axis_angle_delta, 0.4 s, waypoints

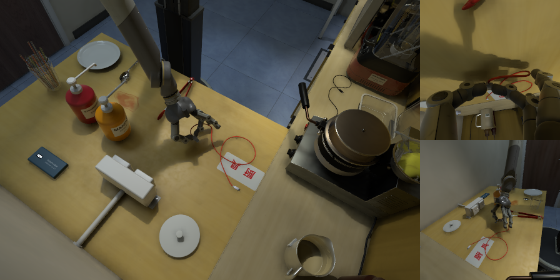R 472 471 48, 7 55 -83, -94 31 13, 8, tips 0 -18 158, 30 94 176, 0 13 160, -30 95 176. Camera 898 743 902, -45 -21 -87, -52 85 6

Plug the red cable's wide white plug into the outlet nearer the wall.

position: 3.0 -1.1 1.0; rotation: -0.14 -0.12 -0.98 17.4; gripper: 0.0; thumb: 0.0 1.1 -0.6; index: 0.0 0.0 0.0; middle: 0.0 -1.8 -1.0; ring: 0.0 0.0 0.0
